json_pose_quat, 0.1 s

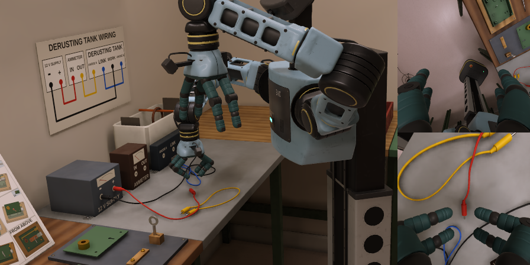R 340 -247 56, 0 0 -100, 98 20 0, 29, tips 19 -23 109, 19 23 109, -19 23 109, -19 -23 109. L 361 359 408, 0 0 -100, 43 -90 0, 112, tips 19 66 131, 19 -66 131, -19 -66 131, -19 66 131. Base. Camera 506 1359 664, -12 -96 -27, -99 14 -7
{"right": {"position": [0.340, -0.247, 0.056], "rotation": [0.001, 0.631, 0.776, 0.001], "gripper": 0.029, "thumb": [0.019, -0.023, 0.109], "index": [0.019, 0.023, 0.109], "middle": [-0.019, 0.023, 0.109], "ring": [-0.019, -0.023, 0.109]}, "left": {"position": [0.361, 0.359, 0.408], "rotation": [0.002, -0.976, -0.219, 0.000], "gripper": 0.112, "thumb": [0.019, 0.066, 0.131], "index": [0.019, -0.066, 0.131], "middle": [-0.019, -0.066, 0.131], "ring": [-0.019, 0.066, 0.131]}, "base": [0.000, 0.000, 0.000]}

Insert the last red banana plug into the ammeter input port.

{"right": {"position": [0.340, -0.236, 0.023], "rotation": [0.000, 0.649, 0.761, 0.001], "ring": [-0.019, -0.022, 0.109]}, "left": {"position": [0.362, 0.360, 0.408], "rotation": [0.001, -0.976, -0.219, 0.001]}}
